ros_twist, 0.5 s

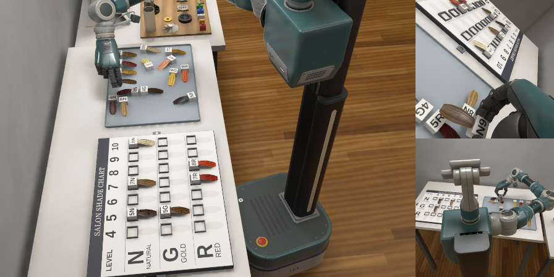R 546 -254 81, 0 -1 -100, 18 98 0, 23, tips 15 27 124, 24 65 125, 6 65 125, -9 40 59, -21 40 54. Base. Camera 669 978 1070, -23 -65 -73, -94 34 0

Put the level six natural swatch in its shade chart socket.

twist: {linear: {x: 0.034, y: 0.243, z: 0.000}, angular: {x: 0.00, y: 0.01, z: -0.03}}
gripper: {position: 0.009}
thumb: {thumb_x: 0.000, thumb_y: 0.000, thumb_z: 0.000}
index: {index_x: 0.000, index_y: 0.000, index_z: 0.000}
middle: {middle_x: 0.000, middle_y: 0.000, middle_z: 0.000}
ring: {ring_x: -0.001, ring_y: 0.001, ring_z: -0.003}
little: {little_x: -0.001, little_y: 0.002, little_z: -0.004}
cmd_vel: {linear: {x: 0.000, y: 0.000}, angular: {z: 0.000}}
